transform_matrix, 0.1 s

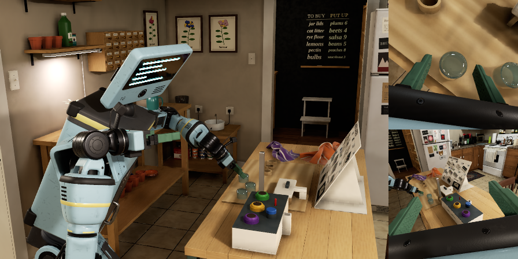R 294 -316 415, 72 69 -7, 69 -71 15, 110. L 529 393 50, 67 15 -73, 21 -98 -1, 68. Base. Camera 475 -1387 703, -8 97 -24, 100 8 -2
right matrix: -0.056 0.692 0.719 0.294 0.155 -0.706 0.691 -0.316 0.986 0.150 -0.068 0.415; gripper: 0.110
left matrix: 0.711 0.206 0.672 0.529 0.142 -0.978 0.150 0.393 0.689 -0.011 -0.725 0.050; gripper: 0.068
base: 0.000 0.000 0.000

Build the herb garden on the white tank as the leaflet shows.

right matrix: -0.057 0.692 0.719 0.294 0.154 -0.706 0.692 -0.316 0.986 0.150 -0.066 0.416
left matrix: 0.710 0.207 0.674 0.537 0.143 -0.978 0.149 0.393 0.690 -0.010 -0.724 0.038
